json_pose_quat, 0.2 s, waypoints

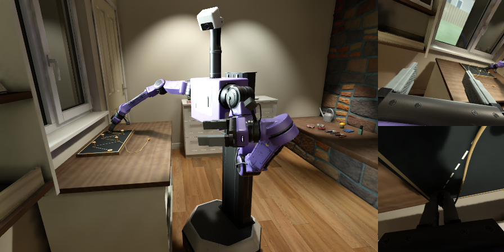R 598 -685 43, 58 -26 -77, 42 91 1, 15. L 358 462 291, 81 -59 -7, -57 -81 15, 94. Base. Camera 626 975 473, -38 -89 -27, -92 40 -4
{"right": {"position": [0.598, -0.685, 0.043], "rotation": [0.332, 0.202, 0.919, -0.067], "gripper": 0.015}, "left": {"position": [0.358, 0.462, 0.291], "rotation": [0.260, 0.710, -0.172, 0.632], "gripper": 0.094}, "base": [0.000, 0.000, 0.000]}

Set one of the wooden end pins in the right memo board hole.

{"right": {"position": [0.598, -0.685, 0.033], "rotation": [0.326, 0.201, 0.921, -0.066], "gripper": 0.000}, "left": {"position": [0.360, 0.460, 0.291], "rotation": [0.259, 0.711, -0.172, 0.631]}, "base": [0.000, 0.000, -0.001]}
